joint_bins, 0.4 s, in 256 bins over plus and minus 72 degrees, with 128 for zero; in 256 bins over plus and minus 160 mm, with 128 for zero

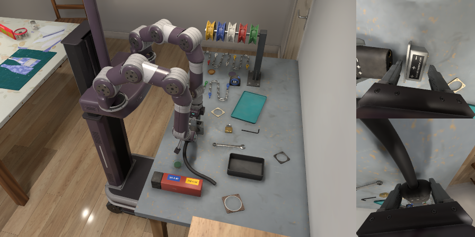R joints -2 58 34 93 -82 -35 -7, 367 -53 65, 0 57 -82, -100 1 1, 69. L joints -21 61 14 105 -8 0 25, 376 71 62, -1 0 -100, 6 100 0, 68. Torso joints 801. Base. Camera 646 -1050 1204, -23 68 -69, 96 28 -4

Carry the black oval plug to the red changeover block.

140 111 125 143 115 124 128 161 128 109 122 145 139 136 116 183 128 128 128 128
